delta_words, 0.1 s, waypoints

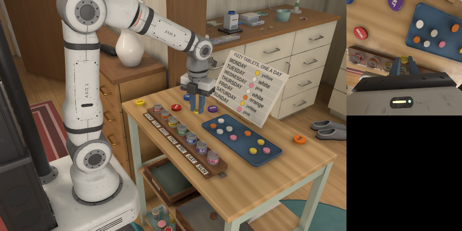R 73 539 873, 0 100 0, 82 0 -57, 22. Base. Camera 627, -1 54 84, 100 2 0

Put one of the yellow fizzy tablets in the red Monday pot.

R left 81 up 16 away 53 cw 12 close 3 B500500500
